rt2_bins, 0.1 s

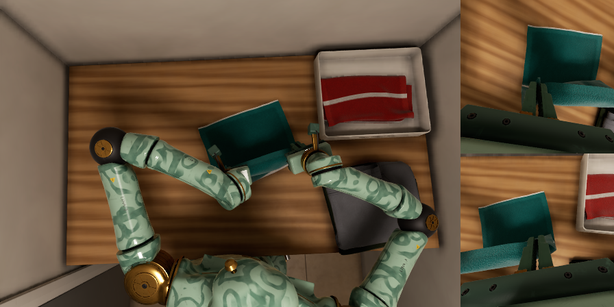R 524 -36 998, 37 27 -89, 57 -82 -1, 6. L 405 137 998, 26 13 -96, 46 -89 1, 6. Base. Camera 318 103 2025, 13 4 -99, 25 -97 0

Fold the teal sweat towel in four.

0 122 124 133 127 129 127 238 122 124 133 127 131 127 246 128 128 128
